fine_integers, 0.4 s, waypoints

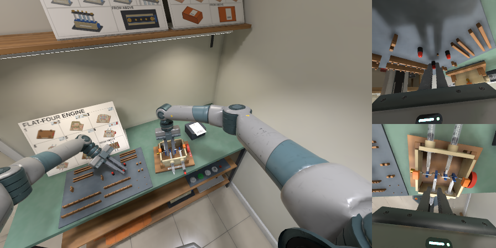R 624 -41 106, -26 0 -97, 0 -100 0, 21. L 613 241 41, -35 -61 -72, 87 -50 1, 11. Base. Head -13 43. Camera 139 -17 788, 71 -17 -69, -23 -97 0
62413,-4094,10587,-31103,17,4136,2113,61254,24061,4058,22553,12959,-9131,1120,0,0,0,-2301,7511

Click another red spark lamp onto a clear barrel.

62387,-4085,10587,-31099,14,4126,2113,58124,17361,8892,24863,10427,-5177,0,0,2,0,-2301,7510
